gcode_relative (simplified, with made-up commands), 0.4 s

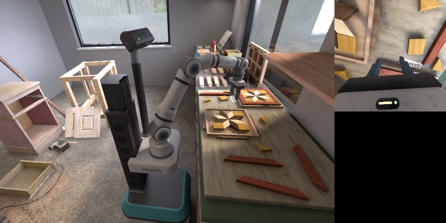R 533 313 98, -1 -2 -100, -36 93 -1, 52. Base. Camera 247 -730 630, -15 83 -54, 99 14 -5

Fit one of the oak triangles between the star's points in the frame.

G91 G1 X0.2 Y91.0 Z-5.2 A0.2 B-0.1 C12.9 S52.1
